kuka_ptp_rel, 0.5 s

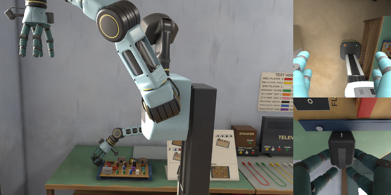R joints -30 25 21 97 49 -35 -114, 396 -461 76, 68 -2 -73, 3 100 0, 32, tips 19 -24 131, 19 24 131, -19 15 129, -19 -16 129. L joints 156 14 -140 56 -28 110 -65, 461 180 703, 0 0 -100, 0 -100 0, 112, tips 19 66 131, 19 -66 131, -19 -66 131, -19 66 131. Torso joints 830. Base. Camera 156 962 702, -5 -98 -17, -100 4 3

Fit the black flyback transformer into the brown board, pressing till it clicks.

R: PTP_REL {A1 -0.34, A2 -0.30, A3 1.53, A4 2.43, A5 -2.46, A6 -5.88, A7 2.54}
R: GRIP(17.2)
L: PTP_REL {A1 0.05, A2 0.10, A3 -0.02, A4 0.34, A5 -0.01, A6 -0.23, A7 0.09}
SET_torso({t1 1.1})
